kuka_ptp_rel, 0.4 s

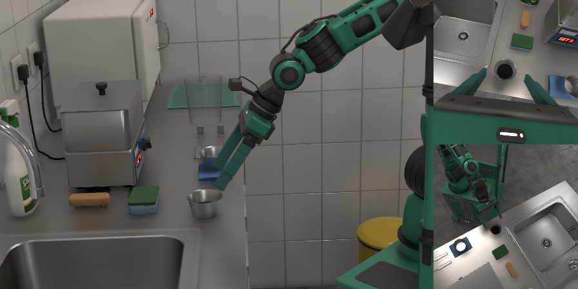R joints -64 -8 -12 131 5 22 1, 586 315 97, 38 42 -82, 74 -67 0, 110. Camera -515 1330 711, 69 -64 -34, -69 -72 -5

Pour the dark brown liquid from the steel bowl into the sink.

PTP_REL {A1 0.42, A2 3.18, A3 -0.47, A4 0.06, A5 -1.22, A6 -3.12, A7 0.21}
